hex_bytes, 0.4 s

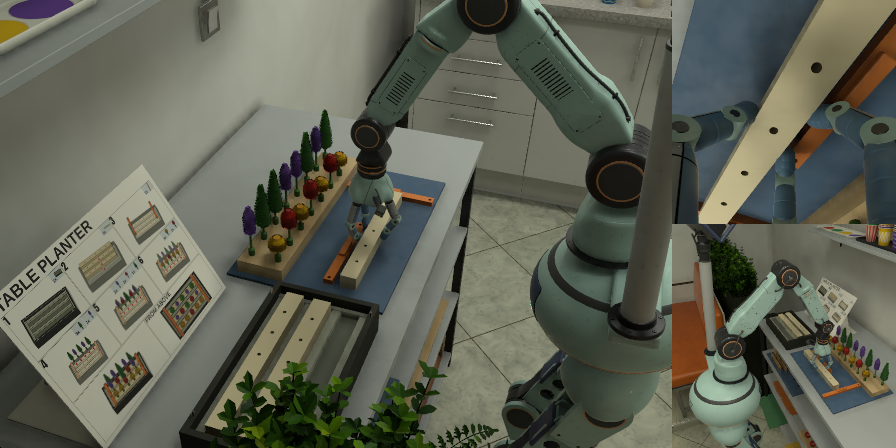R 73 943 1281, 0 100 1, -94 0 34, 41, tips 0 -31 147, 23 15 146, -23 14 146. Base. Camera 981, 0 59 81, 100 0 0

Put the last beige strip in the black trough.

8157FC70C800800800D04800800800800800800800800800800800800
